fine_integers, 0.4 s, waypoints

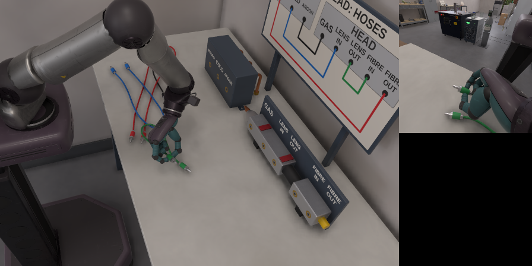R 401 -163 61, 14 -53 -84, -97 -25 -1, 3, tips 17 33 106, 18 58 109, 6 45 62, -10 43 56, -22 42 51. Base. Camera 190 -749 874, 31 60 -74, 93 -36 9
40076,-16309,6137,21463,-16725,6409,327,1717,3322,10641,1822,5830,10867,649,4469,6250,-999,4314,5576,-2185,4179,5086,0,0,0

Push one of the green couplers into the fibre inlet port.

43533,-19554,6480,23593,-12804,8488,0,1915,4523,10042,2124,4529,10167,649,4367,6385,-1011,4340,5554,-2121,4086,5144,6,-10,-2
